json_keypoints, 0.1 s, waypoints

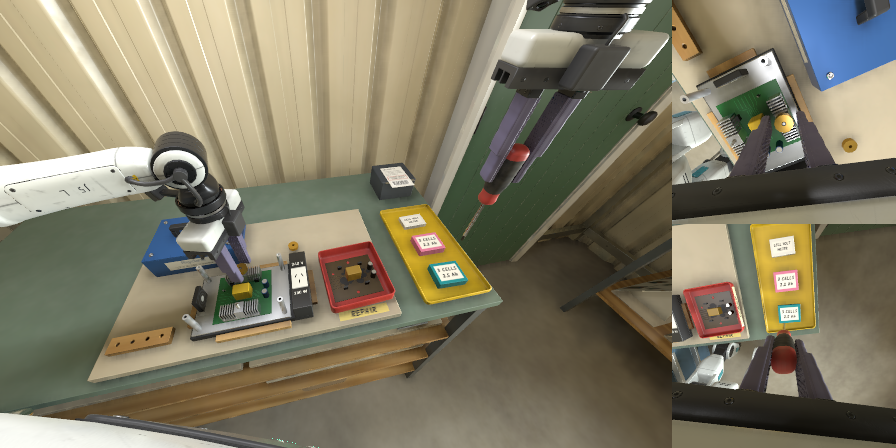R 485 -202 309, 0 0 -100, 8 -100 0, 29. L 397 257 84, 1 -1 -100, 100 7 0, 37. Base. Head 8 45. Camera 150 11 497, 70 10 -71, 14 -99 0
{"right": {"points": [485.1, -201.9, 428.8, 483.1, -178.0, 308.7, 487.0, -226.4, 308.8]}, "left": {"points": [396.1, 257.1, 203.9, 425.1, 258.4, 84.1, 368.4, 254.6, 83.8]}, "base": [0.0, 0.0, 0.000], "head": [0.138, 0.787]}

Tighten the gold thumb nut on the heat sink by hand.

{"right": {"points": [484.7, -201.6, 429.1, 483.9, -192.0, 309.1, 485.6, -211.9, 309.1]}, "left": {"points": [396.2, 257.1, 203.9, 406.6, 257.1, 84.0, 386.7, 255.9, 83.9]}, "base": [0.0, 0.0, -0.001]}
